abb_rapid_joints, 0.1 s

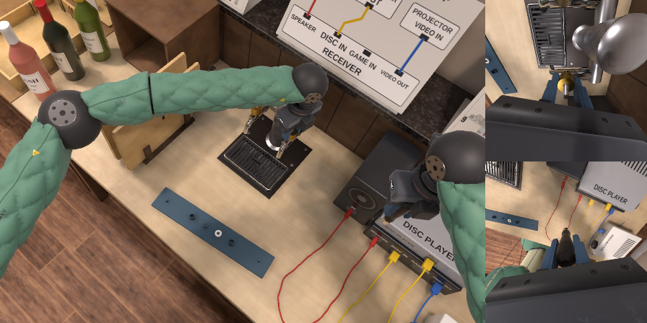R joints -35 106 63 106 112 -111 -156, 603 -536 393, 0 0 -100, 17 -99 0, 26. L joints 106 -8 -100 59 -70 88 -64, 838 -308 196, 0 0 -100, 78 -63 0, 28. Torso joints 572. Base. Camera 269 -274 1073, 45 7 -89, 27 -96 6
T_ROB_R: MoveAbsJ [-34.8,106.4,63.5,106.5,111.5,-111.5,-156.2], vmax, fine, tool0;
T_ROB_R: g_MoveTo 26.5;
T_ROB_L: MoveAbsJ [106.5,-7.5,-100.1,58.8,-70.0,87.9,-64.5], vmax, fine, tool0;
T_ROB_L: g_MoveTo 28.0;
Set_torso [571.7];
Set_base [0.0,0.0,0.0];

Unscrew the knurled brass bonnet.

T_ROB_R: g_MoveTo 0.4;
T_ROB_L: MoveAbsJ [107.5,-7.7,-101.9,58.7,-68.0,87.0,-36.5], vmax, fine, tool0;
T_ROB_L: g_MoveTo 0.0;
